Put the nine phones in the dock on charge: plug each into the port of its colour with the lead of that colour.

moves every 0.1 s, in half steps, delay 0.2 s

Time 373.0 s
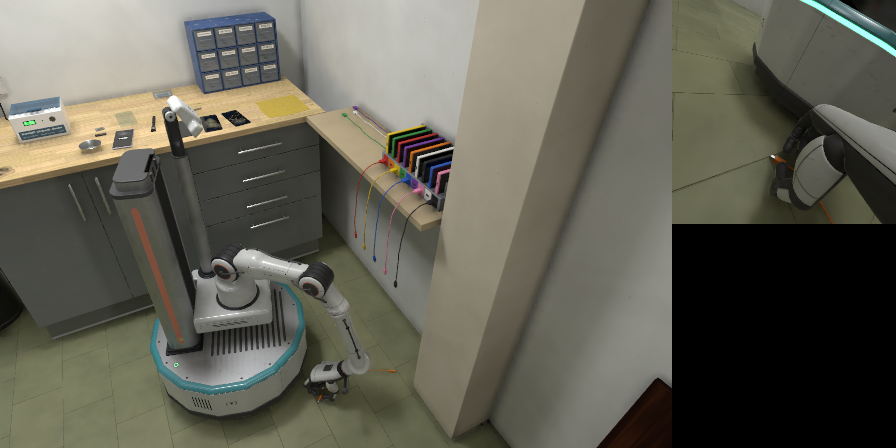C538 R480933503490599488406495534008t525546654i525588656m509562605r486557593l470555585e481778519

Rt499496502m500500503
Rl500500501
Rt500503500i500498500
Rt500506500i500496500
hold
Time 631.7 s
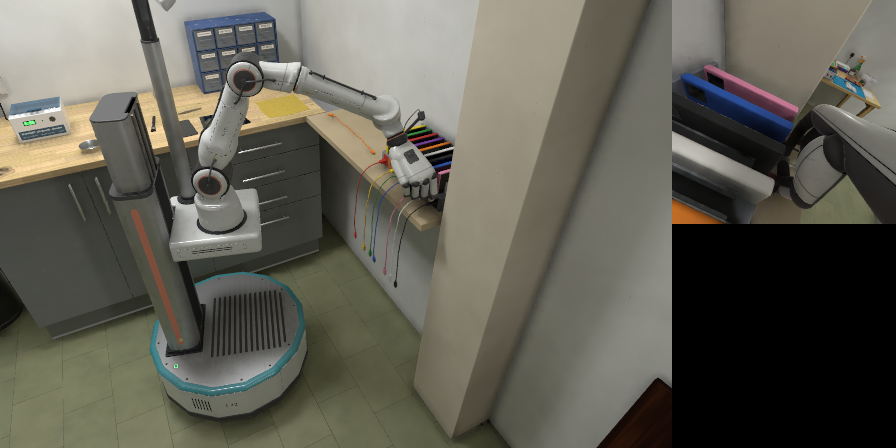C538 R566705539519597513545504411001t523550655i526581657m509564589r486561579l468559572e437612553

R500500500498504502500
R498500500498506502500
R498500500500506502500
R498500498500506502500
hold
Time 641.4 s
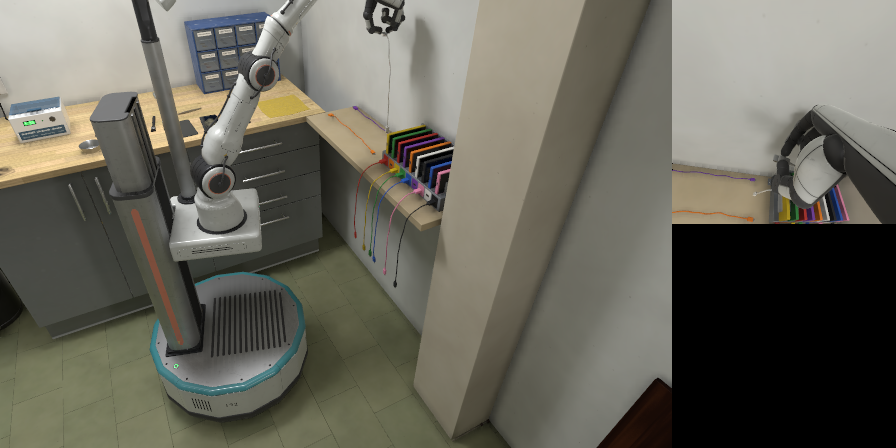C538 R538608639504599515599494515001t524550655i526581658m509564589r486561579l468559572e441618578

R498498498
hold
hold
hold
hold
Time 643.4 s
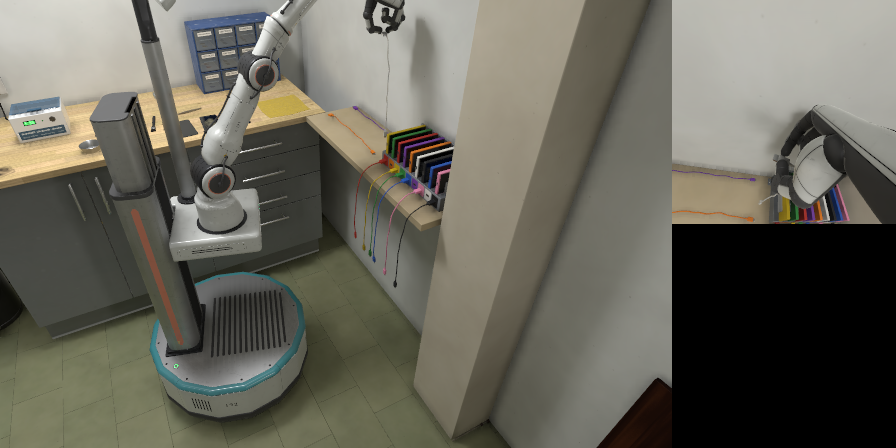C538 R538608639504599515599494515001t525550655i526581658m509564589r486561579l468559572e440618578

hold
R498500496
R498504496
R500508498
R500516502500498500500
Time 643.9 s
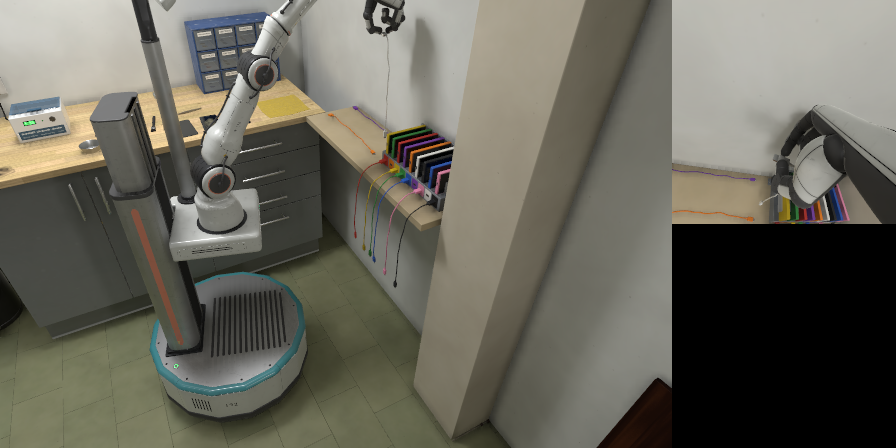C538 R538609639504599515599494515001t525550655i526581658m509564589r486561579l468559572e440618578

R500522502500496498500
R502526502502496498500
R502528502502496500500
R502532504500496500500
R500532506500496498500
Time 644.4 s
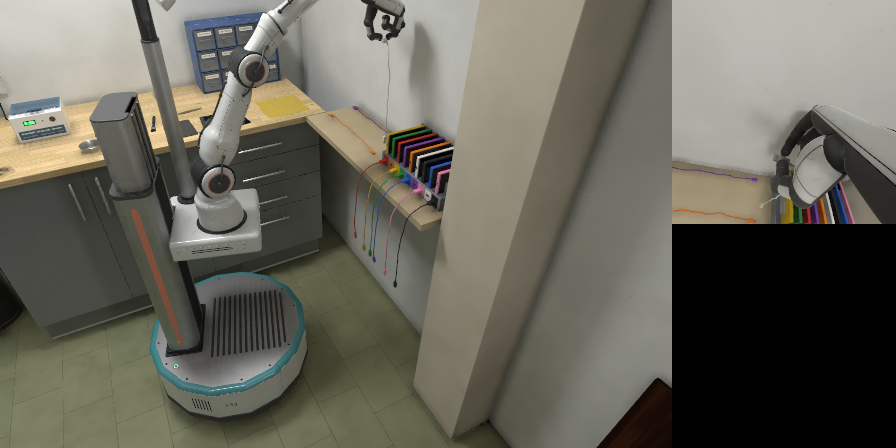C538 R539615640504599515598494518001t525550655i526581658m509564589r486561579l468559572e434614574

R497532508502496498500
R495532510502496500500
R493536513500494500500
R490540519500494500500
R486544525500494500500
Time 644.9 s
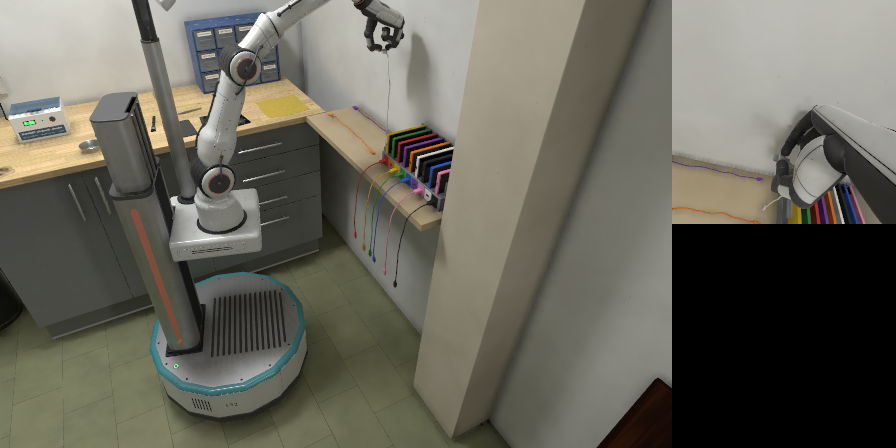C538 R539624643503599515597494522001t525550655i526581658m509564589r486561579l468559572e429611571

R483552534500492498500
R479560540502490500500
R476564548502488500500
R476566554500488500500
R471572563500490500500
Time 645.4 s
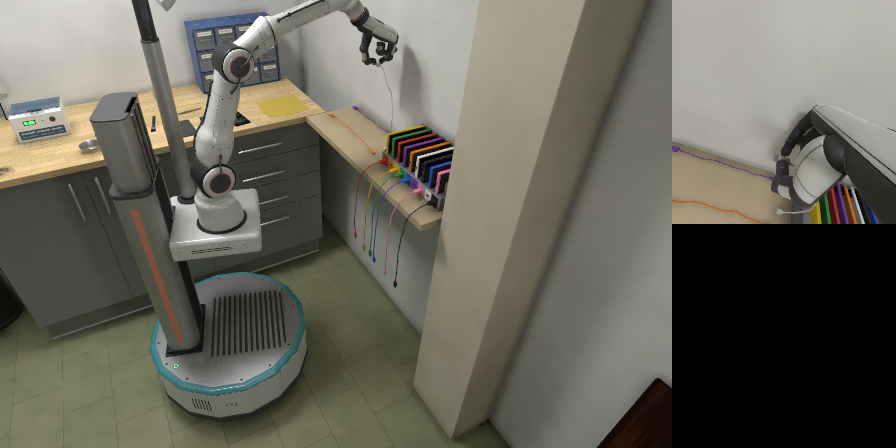C538 R535639652501599515595494530001t525550655i526581658m509564589r486561579l468559572e425609570

R469576565502492500500
R465576567502494498500
R464578571502494498500
R464580577502494500500
R462584579
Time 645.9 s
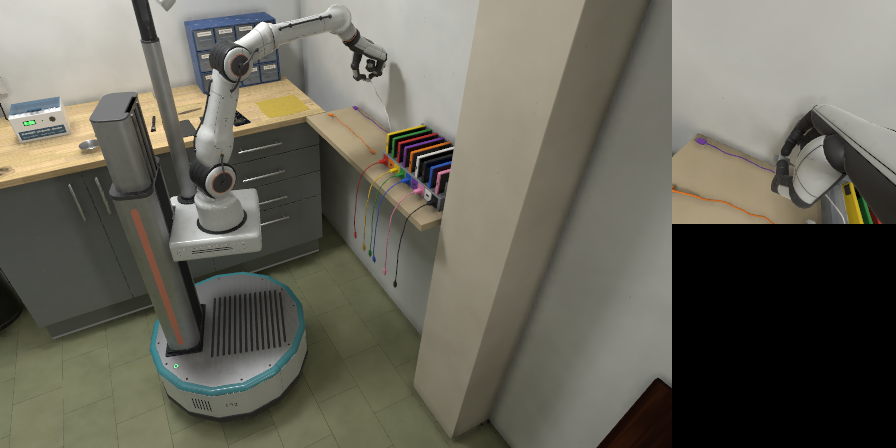C538 R527660670501599515592494538001t525550655i526581658m509564589r486561579l468559572e423609573

R462584579500496500500
R462582579
R462580579502496500500
R462580577502496500500
R466574571502496500500
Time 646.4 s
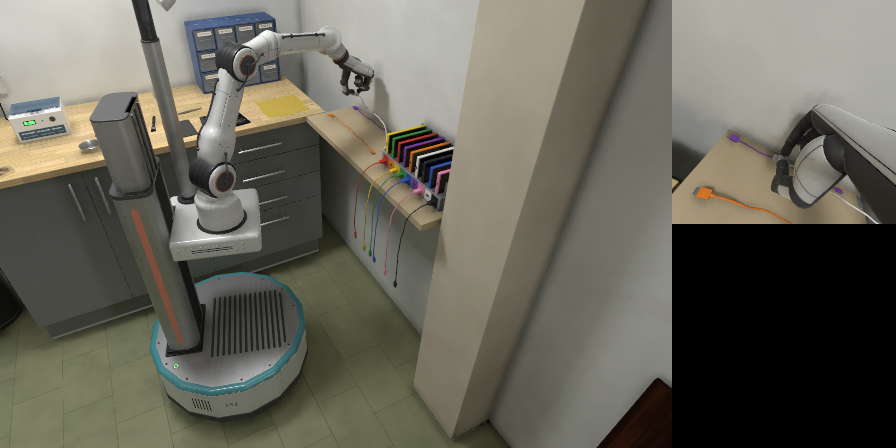C538 R517683692500599514591494542001t525550655i526581658m509564589r486561579l468559572e425613582

R467568565
R474556554502498498500
R478548546
R485538533
R490530521502500500500
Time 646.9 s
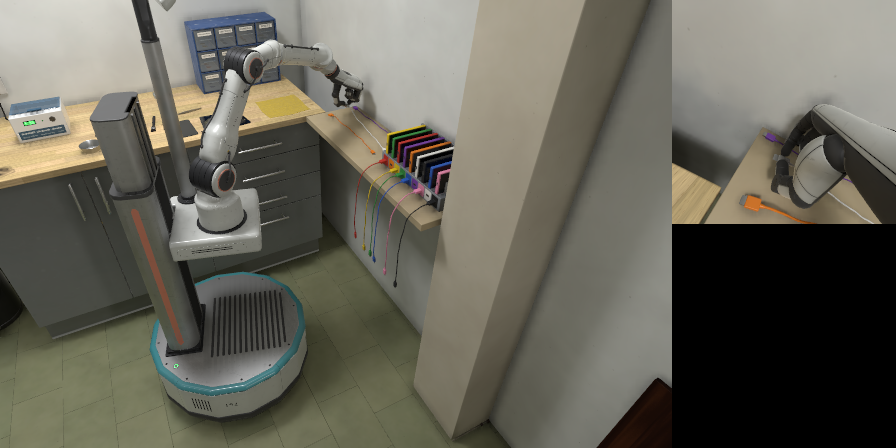C538 R508702710499599514589494545001t525550655i526581658m509564589r486561579l468559572e427619595

R493520511
R494514504
R498506500
R500502498
Rt500509496i502490495
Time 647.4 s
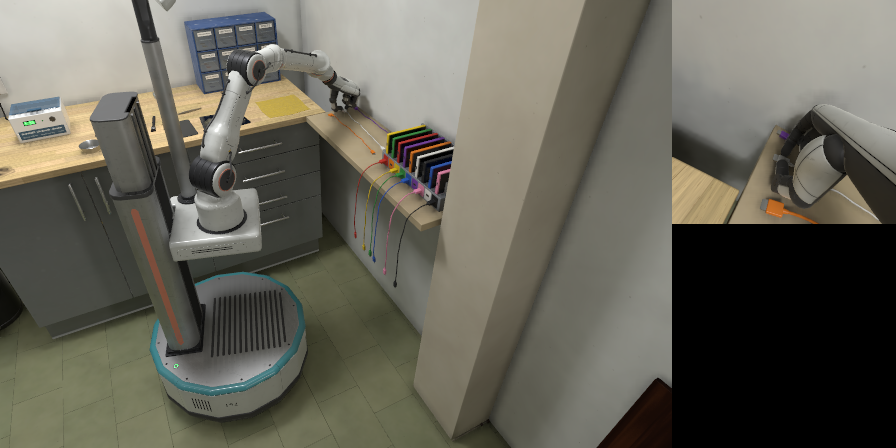C538 R506709715499599515589494545001t525550655i526581658m509564589r486561579l468559572e428623599

R498498498
hold
hold
Rt500507497i500493496
Rt500502499i500497499
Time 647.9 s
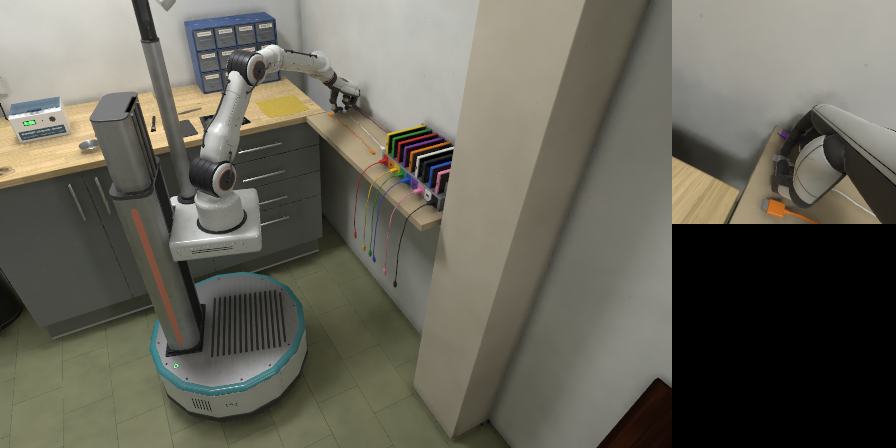C538 R506709715499599515589494545001t525550655i527581658m509564589r486561579l468559572e428623600

Rt500499500i500501500
Ri501502500
Rt500498500i500503500
Rt500495500i499506500m500499504r500499502l500499502
Rt500491499i499509499m500498509r500495505l501497507
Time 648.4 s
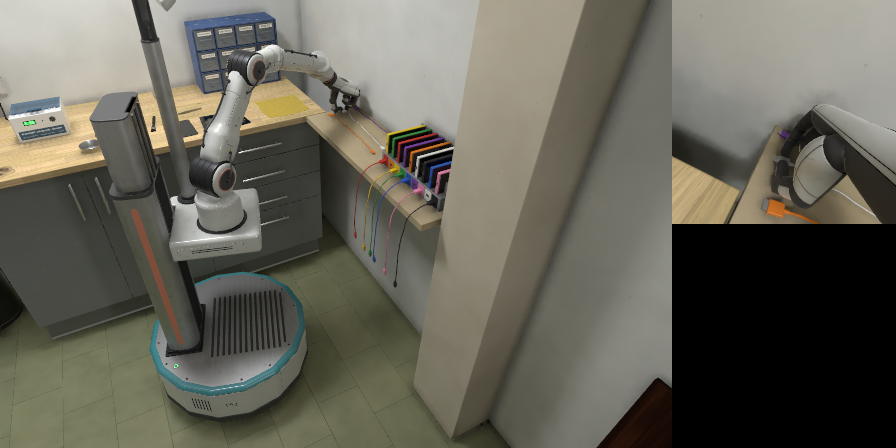C538 R506709715499599515589494545002t524549655i526582658m509564589r486561579l468559572e428623600

Rt500494500i499508499m500497511r500497509l501498505
Rt500497500i499504499m500499510r500499505l502497505
Rm500500507r500500504l501499506
Rm500501505r500500503
Rl500501504
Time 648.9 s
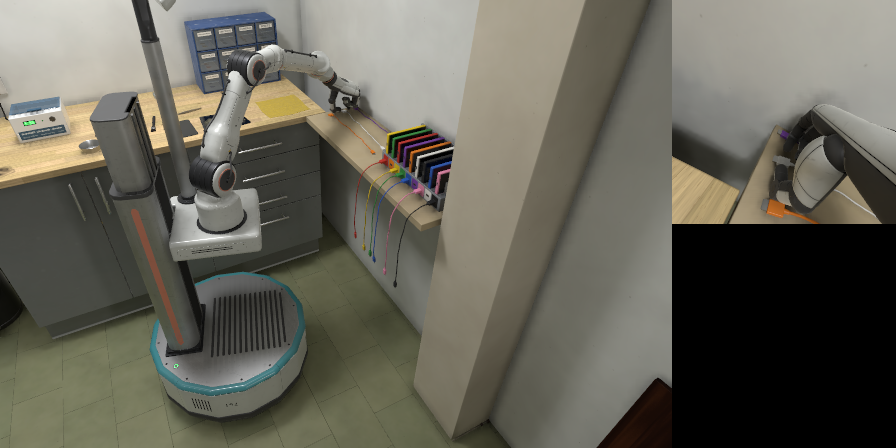C538 R506709715499599515589494545013t524542655i525591657m509561601r486557587l469556578e428623600

Rr500500503l501500502
Rr500500503l501500502
Rr500500503
Rr500500503
hold
R500500498
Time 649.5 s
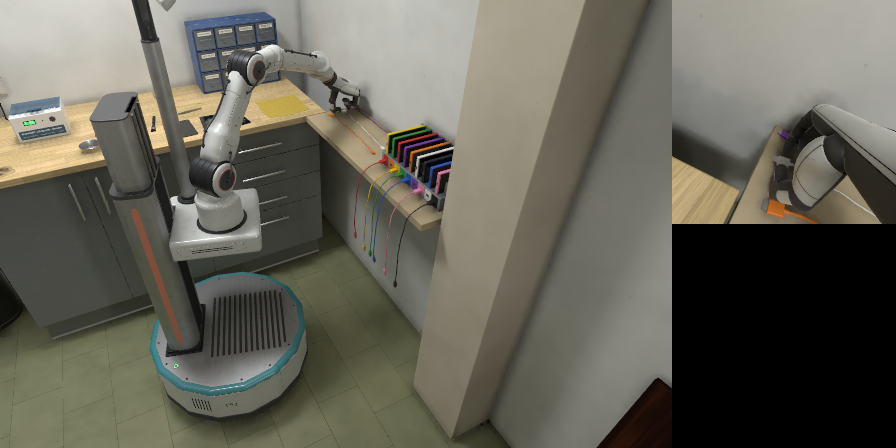C538 R506709715499599515589494545013t524542655i525591657m509562605r486557593l470555585e428623600

hold
R498496496
R496490496
R494486495
R491482493
R489482489
